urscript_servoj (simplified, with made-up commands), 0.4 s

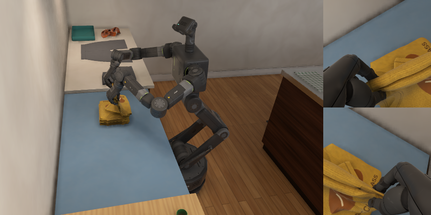R joints 75 31 -62 96 64 -90 63, 514 -85 177, -30 21 -93, 95 -1 -31, 3, tips 15 34 126, 21 52 126, 6 53 127, -13 48 122, -28 49 109. L joints 72 31 -60 96 63 -91 61, 514 92 172, -30 -21 -93, -95 1 31, 3, tips 15 -34 125, 21 -52 126, 9 -52 126, -13 -47 122, -27 -49 110. Torso joints 278. Base. Camera 655 1650 1153, -23 -80 -55, -97 24 6
right: servoj([1.3036, 0.5366, -1.0863, 1.6728, 1.1119, -1.5768, 1.0941])
right: rq_move(247)
right: set_thumb([0.015, 0.034, 0.126])
right: set_index([0.021, 0.052, 0.126])
right: set_middle([0.006, 0.053, 0.127])
right: set_ring([-0.013, 0.048, 0.122])
right: set_little([-0.028, 0.049, 0.109])
left: servoj([1.2621, 0.5456, -1.0433, 1.6796, 1.0930, -1.5840, 1.0566])
left: rq_move(246)
left: set_thumb([0.015, -0.034, 0.125])
left: set_index([0.021, -0.052, 0.126])
left: set_middle([0.009, -0.052, 0.126])
left: set_ring([-0.013, -0.047, 0.122])
left: set_little([-0.027, -0.049, 0.110])
set_torso([0.278])
set_base([0.000, 0.000, 0.0000])

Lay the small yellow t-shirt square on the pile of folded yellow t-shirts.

right: servoj([1.2953, 0.4943, -1.0939, 1.5450, 1.1310, -1.5594, 1.0331])
right: rq_move(255)
right: set_thumb([0.021, 0.079, 0.102])
right: set_index([0.019, 0.027, 0.114])
right: set_middle([0.005, 0.039, 0.119])
left: servoj([1.2594, 0.5023, -1.0526, 1.5506, 1.1173, -1.5709, 0.9869])
left: rq_move(255)
left: set_thumb([0.020, -0.076, 0.103])
left: set_index([0.019, -0.029, 0.114])
left: set_middle([0.005, -0.039, 0.119])
set_base([0.000, 0.000, 0.0001])
